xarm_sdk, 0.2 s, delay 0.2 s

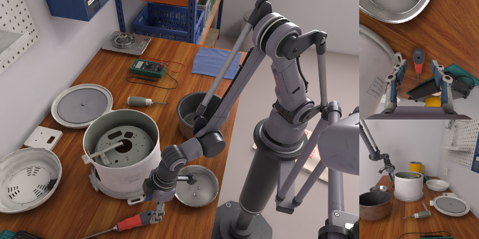R 334 311 76, 24 16 -96, -56 83 0, 60. Camera 162 634 868, 18 -64 -75, -96 -27 0
arm.set_servo_cartesian([333.9, 310.8, 76.0, -180.0, 17.0, -146.0])
arm.set_gripper_position(479)

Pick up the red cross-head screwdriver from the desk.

arm.set_servo_cartesian([343.0, 316.1, 47.2, -180.1, 16.6, -146.0])
arm.set_gripper_position(454)
